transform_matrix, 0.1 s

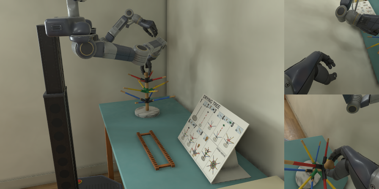R 464 190 302, 0 0 -100, -58 82 0, 30, tips 15 24 125, 24 68 126, 6 68 126, -10 40 66, -22 39 60. L 565 411 533, 56 16 -82, -53 82 -20, 18, tips 15 -30 124, 24 -64 126, 6 -64 125, -10 -40 66, -21 -39 60. Base. Camera 158 -1484 718, 15 94 -32, 99 -17 -3
right matrix: -0.817 -0.577 -0.003 0.464 -0.577 0.817 -0.003 0.190 0.005 -0.001 -1.000 0.302; gripper: 0.030; thumb: 0.015 0.024 0.125; index: 0.024 0.068 0.126; middle: 0.006 0.068 0.126; ring: -0.010 0.040 0.066; little: -0.022 0.039 0.060
left matrix: -0.637 -0.533 0.557 0.565 -0.547 0.822 0.160 0.411 -0.543 -0.202 -0.815 0.533; gripper: 0.018; thumb: 0.015 -0.030 0.124; index: 0.024 -0.064 0.126; middle: 0.006 -0.064 0.125; ring: -0.010 -0.040 0.066; little: -0.021 -0.039 0.060
base: 0.000 0.000 0.000

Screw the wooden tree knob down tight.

right matrix: -0.823 -0.569 -0.001 0.465 -0.569 0.823 -0.001 0.189 0.001 0.000 -1.000 0.302; gripper: 0.024; thumb: 0.015 0.027 0.124; index: 0.024 0.067 0.125; middle: 0.006 0.067 0.126; ring: -0.010 0.040 0.065; little: -0.021 0.039 0.060
left matrix: -0.637 -0.533 0.557 0.565 -0.547 0.822 0.161 0.411 -0.543 -0.202 -0.815 0.533; gripper: 0.019; index: 0.024 -0.065 0.126; ring: -0.010 -0.040 0.065
